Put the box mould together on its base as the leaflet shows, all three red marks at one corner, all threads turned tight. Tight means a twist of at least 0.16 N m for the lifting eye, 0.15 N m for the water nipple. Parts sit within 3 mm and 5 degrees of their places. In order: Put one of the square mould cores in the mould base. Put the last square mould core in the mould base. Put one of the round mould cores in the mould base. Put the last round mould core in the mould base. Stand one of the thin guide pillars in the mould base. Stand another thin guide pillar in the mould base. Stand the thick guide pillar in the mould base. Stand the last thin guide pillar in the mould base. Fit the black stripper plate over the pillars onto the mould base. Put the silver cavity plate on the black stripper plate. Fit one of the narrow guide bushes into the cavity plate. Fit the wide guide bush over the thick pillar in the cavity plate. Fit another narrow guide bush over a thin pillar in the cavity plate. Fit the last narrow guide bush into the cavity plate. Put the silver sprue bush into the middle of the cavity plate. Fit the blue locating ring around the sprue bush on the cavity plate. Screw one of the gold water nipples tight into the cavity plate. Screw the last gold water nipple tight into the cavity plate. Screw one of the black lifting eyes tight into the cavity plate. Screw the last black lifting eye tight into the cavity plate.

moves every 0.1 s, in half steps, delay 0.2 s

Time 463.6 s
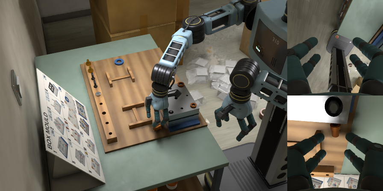C543 R504742471486599495538501407037t519473631i519526632m481526631r481473631e546684543 L564699421500600501435500576061t519539631i519461631m481462631r481538631e632665392

R504536504495500510500
R504536504
R502532504496500504500
R502526504
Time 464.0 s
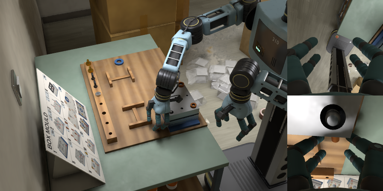C543 R504748471480598493538501407037t519473631i519526632m481526631r481473631e545687546 L564699421500600501435500576061t519539631i519461631m481462631r481538631e632665392

R502520504
R502512504
hold
hold
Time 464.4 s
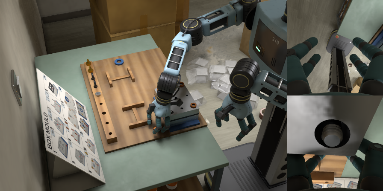C543 R504752471480598492538500407037t519473631i519526632m481526631r481473631e545689546 L564699421500600501435500576061t519539631i519461631m481462631r481538631e632665392

Rt500505500i500494500m500495500r500506500
Rt500511500r500511500
Rt500510500i500494500m500495500r500505500
Rt500505500i500494500m500495500r500505500
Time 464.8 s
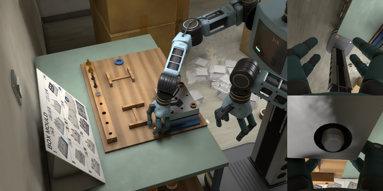C543 R504753471480598492538500407029t519478631i519523632m481524631r481478631e545689546 L564699421500600501435500576061t519539631i519461631m481462631r481538631e632665392

Rt500502500i500495500m500495500r500503500
Ri500498499m500499500r500501500
Rt500504498i500494497m500495498r500506498
Rt500508497i500489495m500491496r500510496
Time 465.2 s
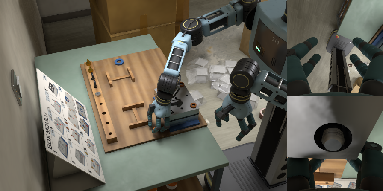C543 R504753471480598492538500407021t519482631i519520632m481519631r481482631e545689546 L564699421500600501435500576061t519539631i519461631m481462631r481538631e632665392

Rt500508497i500488496m500490496r500510496
Ri500488496
hold
hold
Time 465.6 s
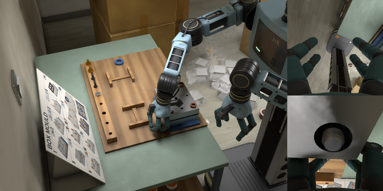C543 R504753471480598492538500407019t519484630i519519631m481510628r481491628e545689546 L564699421500600501435500576061t519539631i519461631m481462631r481538631e632665392

hold
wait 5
R502484502
R500470504
R497454508
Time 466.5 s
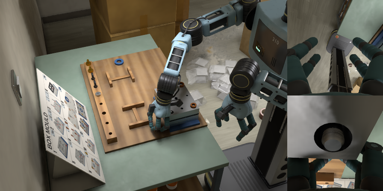C543 R504752471480598492538500407019t519484630i519519631m481509627r481492627e545689546 L564699421500600501435500576061t519539631i519461631m481462631r481538631e632665392

R491450517500498502500
R480454532
R470462546500496500500
R455476566
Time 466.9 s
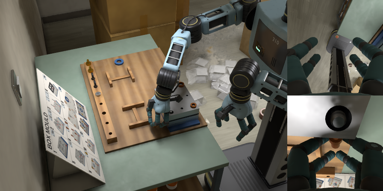C543 R503745473479597492538500408019t519484630i519519631m481509627r481492627e543685549 L564699421500600501435500576061t519539631i519461631m481462631r481538631e632665392

R444486579500496498500
R437492589500496500500
R433496593500494500500
R433496595500494500500
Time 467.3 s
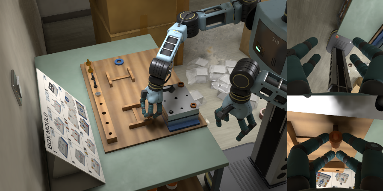C543 R494742484480597491541500409019t519484630i519519631m481509627r481493627e541684557 L564699421500600501435500576061t519539631i519461631m481462631r481538631e632665392

R433498595500494500500
R433496595500494500500
R433498595
R437502589502496500500
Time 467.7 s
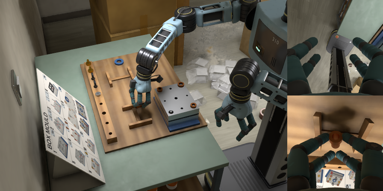C543 R483742499480598490544500410019t519484630i519519631m481509627r481493627e540684566 L564699421500600501435500576061t519539631i519461631m481462631r481538631e632665392

R442510583502496502500
R453522568
R464534553500496502500
R479540536
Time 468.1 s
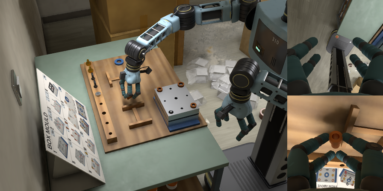C543 R473743512480598490546500411019t519484630i519519631m481509627r481493627e540685571 L564699421500600501435500576061t519539631i519461631m481462631r481538631e632665392

R490538521
R497526510
hold
hold
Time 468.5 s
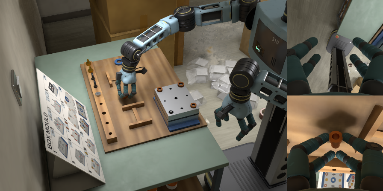C543 R470750516480598490547500412019t519484630i519519631m481509627r481493627e540687571 L564699421500600501435500576061t519539631i519461631m481462631r481538631e632665392

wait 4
R504498500
hold
hold
hold
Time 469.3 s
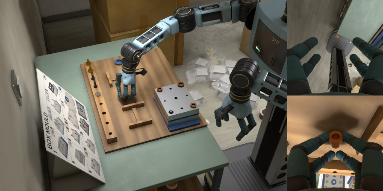C543 R470750516480597490547500412019t519484630i519519631m481509627r481493627e540688571 L564699421500600501435500576061t519539631i519461631m481462631r481538631e632665392

hold
R502502502
R502508502
R502512502
R504514502
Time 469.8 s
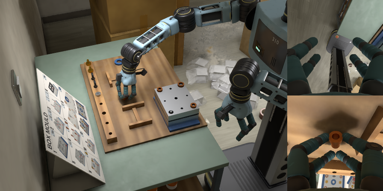C543 R470751516480597490547500412019t519484630i519519631m481509627r481493627e540688570 L564699421500600501435500576061t519539631i519461631m481462631r481538631e632665392

R504512502
hold
hold
R502500502
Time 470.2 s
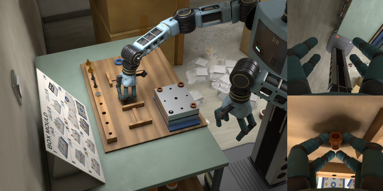C543 R470753516480597490547500412019t519484630i519519631m481509627r481493627e540689570 L564699421500600501435500576061t519539631i519461631m481462631r481538631e632665392

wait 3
Ri500490497
Rt500503499i500496499
R502500502t500499500i500501500m500501500r500499500
Rt500497500i500503500m500503500r500497500
Rt500495500i500504500m500505501r500495501
Rt500491500i500508500m500511502r500487502
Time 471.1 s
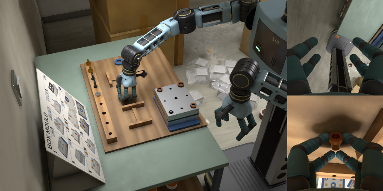C543 R470753516480597490547500412021t519483630i519520631m481509627r481492627e540689570 L564699421500600501435500576061t519539631i519461631m481462631r481538631e632665392

Ri500506500m500513503r500486503
Ri500503500m500512503r500487503
Rm500508502
Rm500505501r500495501
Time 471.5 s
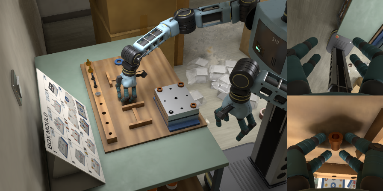C543 R470753516480597490547500412036t519474631i519527631m481520629r481481629e540689570 L564699421500600501435500576061t519539631i519461631m481462631r481538631e632665392

hold
hold
R504496504495500508500
R504496504489500519500
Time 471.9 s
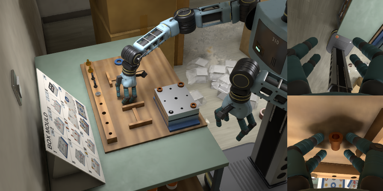C543 R470753516480597490547500412037t519473631i519527631m481526631r481475631e540689570 L564699421500600501435500576061t519539631i519461631m481462631r481538631e632665392

R508494505482500531500
R510494505479502538500
R513492507477502542500
R512492505477500542500
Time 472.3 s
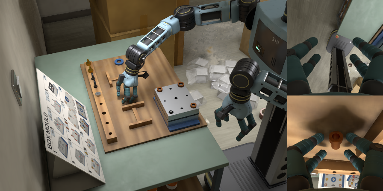C543 R470752516466593483546501411037t519473631i519527631m481526631r481474631e541690581 L564699421500600501435500576061t519539631i519461631m481462631r481538631e632665392

R512494505475500542500
R512494505475500542500
R512496503477500540500
R512496503481500534500
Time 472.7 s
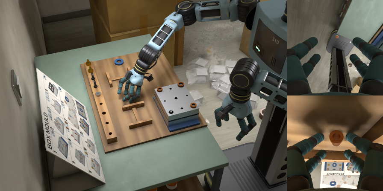C543 R471751517446579473545501411037t519473631i519527631m481526631r481474631e545692593 L564699421500600501435500576061t519539631i519461631m481462631r481538631e632665392

R508496501488498523500
R506498502
hold
R502498502498500502500t500505500i500494500m500495500r500505500
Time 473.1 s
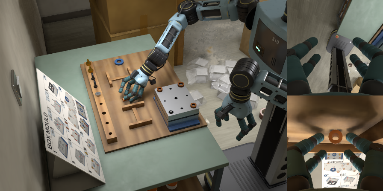C543 R472750517435568466546500411037t519473631i519527631m481526631r481474631e548695599 L564699421500600501435500576061t519539631i519461631m481462631r481538631e632665392

Rt500502500i500498500m500499500r500501500
R502498502t500504500i500493499m500493499r500507499
Rt500504500i500495500m500496500r500504500
hold
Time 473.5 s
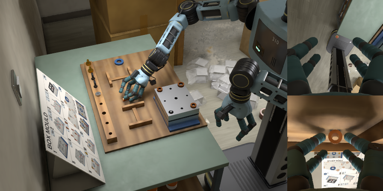C543 R472750517434567466546500411031t519476631i519523631m481523631r481477631e548695599 L564699421500600501435500576061t519539631i519461631m481462631r481538631e632665392

Rt500504501i500496501m500497501r500503501
Rt500504501i500496501m500496501r500504501
Rt500504500i500497500
Rt500502499i500496498m500497499r500503499
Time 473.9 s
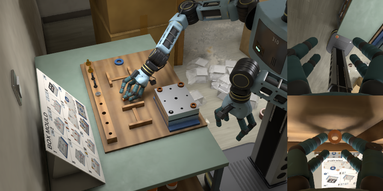C543 R472750517434567466546500411022t519481631i519519632m481519631r481481631e548695599 L564699421500600501435500576061t519539631i519461631m481462631r481538631e632665392

Rt500504498i500490496m500493497r500507497
Rt500505497i500488495m500491496r500509496
Rt500506498
Rt500508498i500488496m500494498r500506498
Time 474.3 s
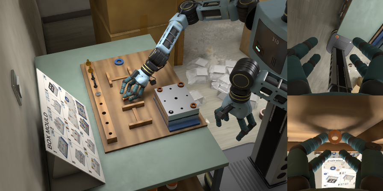C543 R472751517434567466546500411020t519481631i519517631m481513629r481488629e548695599 L564699421500600501435500576061t519539631i519461631m481462631r481538631e632665392

hold
hold
hold
hold
hold
